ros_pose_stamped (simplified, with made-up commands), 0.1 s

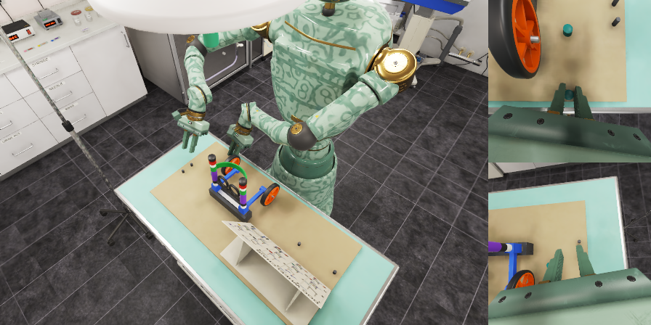R 511 -244 140, 52 9 -85, 17 -98 0, 26. L 358 -167 23, 46 -8 -88, -17 -99 0, 17. Base. Camera 878 424 958, -44 -44 -78, -69 73 -2
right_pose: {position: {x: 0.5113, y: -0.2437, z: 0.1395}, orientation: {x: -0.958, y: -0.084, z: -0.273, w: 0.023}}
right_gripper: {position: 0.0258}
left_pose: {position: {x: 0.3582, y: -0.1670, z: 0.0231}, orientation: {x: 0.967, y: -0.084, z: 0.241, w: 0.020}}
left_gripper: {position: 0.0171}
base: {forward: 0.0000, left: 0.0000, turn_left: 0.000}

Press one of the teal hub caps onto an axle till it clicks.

right_pose: {position: {x: 0.5115, y: -0.2435, z: 0.1397}, orientation: {x: -0.958, y: -0.084, z: -0.274, w: 0.023}}
left_pose: {position: {x: 0.3583, y: -0.1670, z: 0.0231}, orientation: {x: 0.967, y: -0.084, z: 0.241, w: 0.021}}
left_gripper: {position: 0.0000}
